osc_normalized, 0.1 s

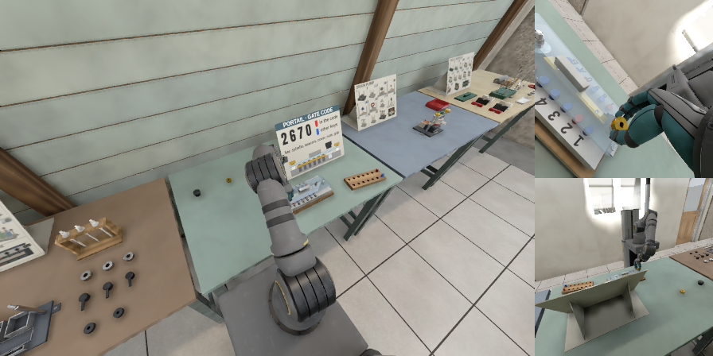R 417 -208 75, 0 -1 -100, -100 -9 0, 20, tips 11 21 104, 20 52 105, 5 55 105. Base. Camera 10 119 762, 59 -33 -74, -49 -87 0

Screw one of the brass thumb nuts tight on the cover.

[0.000, 0.000, 0.000, -0.006, -0.009, -0.204, 0.87, 0.000, -0.021, 0.010, 0.000, 0.000, 0.000, 0.003, 0.010, 0.006, 0.000, 0.000, 0.000]
